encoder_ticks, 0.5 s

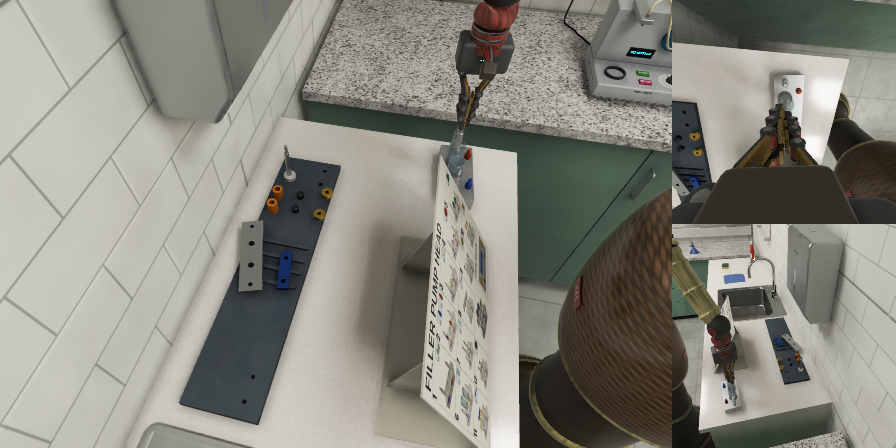R joints 33 18 32 97 1 32 43, 472 -289 171, 0 0 -100, -97 -23 0, 0. Torso joints 431. Base. Camera 480 478 779, 21 -56 -81, -94 -33 -1
2428,2249,2417,3156,2055,2415,2534,0,431,0,0,2048

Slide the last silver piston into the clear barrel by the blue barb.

2350,2248,2423,3144,1941,2367,2610,22,431,0,0,2048
